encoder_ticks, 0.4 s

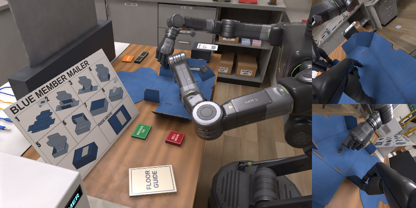R joints 85 31 -67 68 101 -74 -61, 603 -126 60, 17 0 -99, 0 100 0, 0, tips 15 39 125, 16 54 126, 7 44 74, -10 40 66, -21 39 59. L joints 77 28 -70 94 90 -69 -30, 473 3 13, 1 0 -100, -1 100 0, 69, tips 15 10 122, 15 -104 124, 6 -43 74, -10 -40 66, -21 -39 60. Torso joints 222. Base. Camera 300 948 637, 25 -77 -59, -95 -31 0
3011,2405,1291,2827,3193,1202,1354,0,15,39,125,16,54,126,7,44,74,-10,40,66,-21,39,59,2923,2364,1252,3117,3077,1267,1711,69,15,10,122,15,-104,124,6,-43,74,-10,-40,66,-21,-39,60,222,0,0,2048

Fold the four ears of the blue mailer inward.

3014,2439,1294,2901,3194,1201,1401,0,17,57,117,19,37,118,7,44,69,-10,40,61,-21,39,56,2923,2358,1236,3110,3063,1257,1715,54,13,8,123,17,-91,127,6,-43,74,-10,-40,67,-21,-39,60,222,0,0,2048
